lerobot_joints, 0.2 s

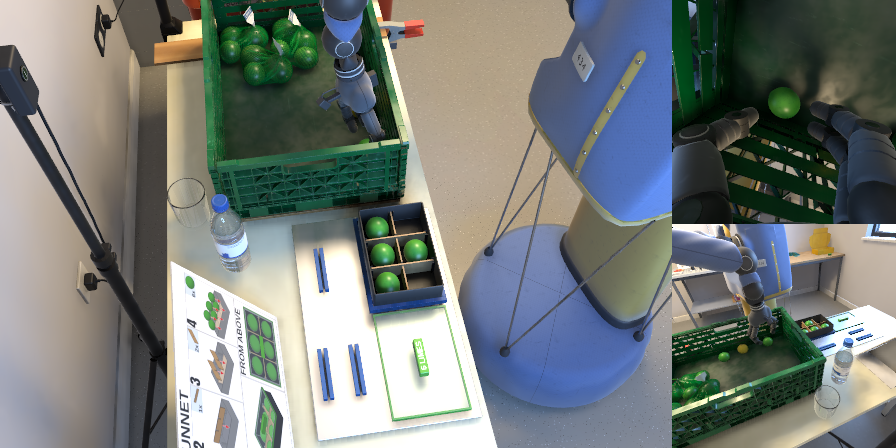R joints 120 52 -125 135 -65 15 -106, 503 -247 92, -16 11 -98, 8 -99 -13, 67, tips 0 -46 176, 15 44 178, -15 45 178. Torso joints 561. Camera 881 712 1250, -17 -54 -83, -94 34 -3
{"j1.pos": 119.7, "j2.pos": 52.0, "j3.pos": -125.2, "j4.pos": 135.1, "j5.pos": -65.3, "j6.pos": 14.8, "j7.pos": -106.0, "grip.pos": 44, "thumb_x.pos": 0.0, "thumb_y.pos": -45.6, "thumb_z.pos": 176.4, "index_x.pos": 15.2, "index_y.pos": 43.8, "index_z.pos": 178.4, "middle_x.pos": -15.2, "middle_y.pos": 44.6, "middle_z.pos": 178.2, "t1.pos": 561.1}

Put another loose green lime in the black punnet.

{"j1.pos": 115.4, "j2.pos": 52.4, "j3.pos": -123.2, "j4.pos": 135.1, "j5.pos": -66.0, "j6.pos": 11.9, "j7.pos": -106.1, "grip.pos": 44, "thumb_x.pos": 0.0, "thumb_y.pos": -45.7, "thumb_z.pos": 176.3, "index_x.pos": 15.2, "index_y.pos": 44.1, "index_z.pos": 178.4, "middle_x.pos": -15.2, "middle_y.pos": 44.9, "middle_z.pos": 178.3, "t1.pos": 560.6}
